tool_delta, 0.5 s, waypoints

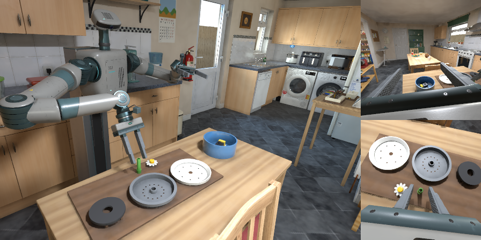R -148 502 773, 36 88 -32, -67 0 -74, 49. L 116 234 1298, 50 7 -86, -85 -13 -51, 128. Base. Camera 583, 2 38 93, 100 -6 0

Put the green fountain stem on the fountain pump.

R491500522500501499500 L500500499500500500500 B500500500
